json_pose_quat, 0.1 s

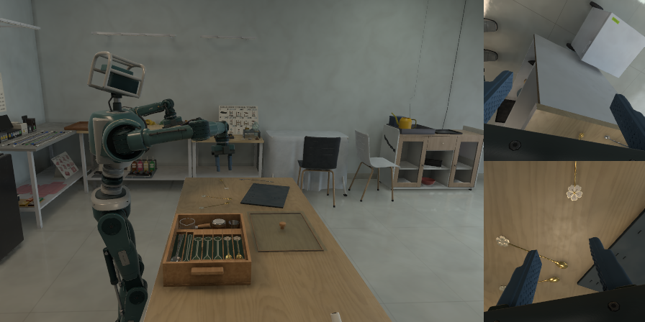R 520 -107 1089, 2 -20 -98, 99 14 -1, 55. L 368 378 1164, 23 -10 -97, 97 1 23, 110. Base. Camera 7 -1730 1577, 34 91 -25, 94 -34 2
{"right": {"position": [0.520, -0.107, 1.089], "rotation": [0.071, 0.653, 0.751, -0.069], "gripper": 0.055}, "left": {"position": [0.368, 0.378, 1.164], "rotation": [0.118, 0.703, 0.700, 0.044], "gripper": 0.110}, "base": [0.000, 0.000, 0.000]}

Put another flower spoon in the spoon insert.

{"right": {"position": [0.542, -0.064, 1.089], "rotation": [0.073, 0.716, 0.690, -0.076]}, "left": {"position": [0.368, 0.379, 1.164], "rotation": [0.118, 0.703, 0.700, 0.043]}}
